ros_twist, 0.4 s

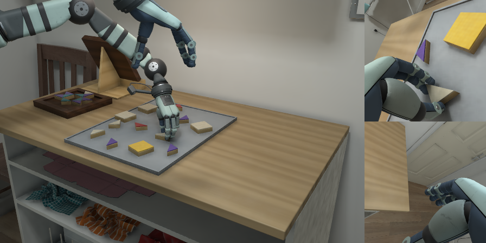R 480 -252 337, 0 0 -100, 100 0 0, 81, tips 13 -10 103, 18 89 104, 3 90 105, -11 90 102. L 576 103 27, 0 0 -100, -20 98 0, 24, tips 12 -20 105, 20 -58 106, 5 -54 106, -8 -34 55. Base. Camera 318 -913 499, 27 88 -38, 96 -29 0

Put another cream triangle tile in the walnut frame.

right_twist: {linear: {x: 0.000, y: 0.000, z: 0.000}, angular: {x: 0.00, y: 0.00, z: 0.00}}
right_gripper: {position: 0.081}
right_thumb: {thumb_x: 0.000, thumb_y: 0.000, thumb_z: 0.000}
right_index: {index_x: 0.000, index_y: 0.000, index_z: 0.000}
right_middle: {middle_x: 0.000, middle_y: 0.000, middle_z: 0.000}
right_ring: {ring_x: 0.000, ring_y: 0.000, ring_z: 0.000}
left_twist: {linear: {x: -0.001, y: 0.000, z: 0.005}, angular: {x: 0.00, y: 0.00, z: 0.00}}
left_gripper: {position: 0.007}
left_thumb: {thumb_x: 0.002, thumb_y: -0.017, thumb_z: -0.003}
left_index: {index_x: 0.000, index_y: 0.009, index_z: -0.001}
left_middle: {middle_x: 0.000, middle_y: -0.003, middle_z: -0.002}
left_ring: {ring_x: 0.000, ring_y: 0.000, ring_z: -0.006}
cmd_vel: {linear: {x: 0.000, y: 0.000}, angular: {z: 0.000}}
